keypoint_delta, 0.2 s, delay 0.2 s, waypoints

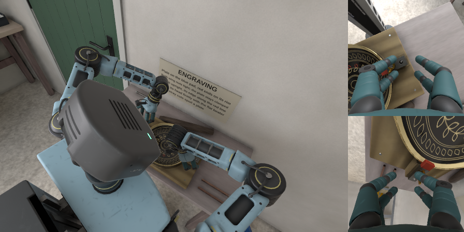R 184 743 327, 46 89 -2, 3 0 100, 35, tips 18 -27 131, 19 25 131, -19 26 131, -19 -26 131. L -70 743 536, -39 88 -26, -56 0 83, 37, tips 19 26 131, 19 -26 131, -19 -25 131, -19 27 131. Base. Camera 855, 10 79 61, 99 -13 0

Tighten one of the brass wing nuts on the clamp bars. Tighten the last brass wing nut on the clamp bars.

R500500516496501510496501490t500504500i500493499m500494500r500505500 L510501488507500490497500508t500495500i500505500m500506500r500495500 B500500500
